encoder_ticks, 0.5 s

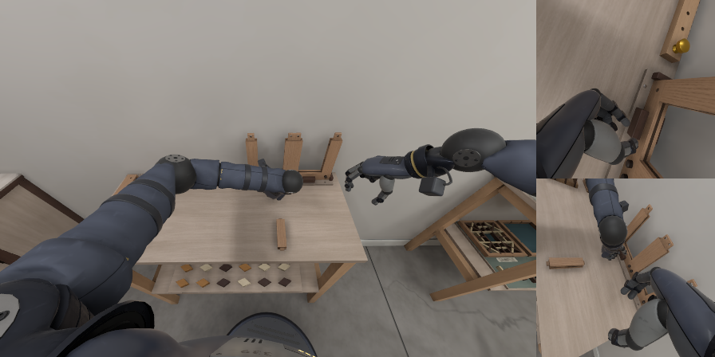R joints 111 61 -111 117 101 -46 -5, 480 -172 231, 0 0 -100, 54 84 0, 56, tips 15 11 125, 23 82 126, 6 82 125, -10 40 66, -22 39 59. L joints 73 16 -100 82 -140 85 58, 633 98 56, 90 4 -43, 39 -51 76, 10, tips 15 -29 124, 15 -65 125, 6 -44 74, -10 -40 66, -21 -39 60. Torso joints 766. Base. Head 12 47. Camera 129 16 617, 67 14 -73, 21 -98 0
3309,2741,781,3378,3196,1526,1986,56,15,11,125,23,82,126,6,82,125,-10,40,66,-22,39,59,2876,2228,909,2985,456,3020,2709,10,15,-29,124,15,-65,125,6,-44,74,-10,-40,66,-21,-39,60,766,0,0,2048,2184,2583

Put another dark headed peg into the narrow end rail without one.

3309,2741,781,3378,3195,1525,1987,56,15,11,125,23,82,126,6,83,125,-10,40,66,-21,39,59,2840,2503,1068,3127,625,2928,2811,10,16,-29,124,15,-65,125,6,-44,74,-10,-40,66,-21,-39,60,766,0,0,2048,2186,2583
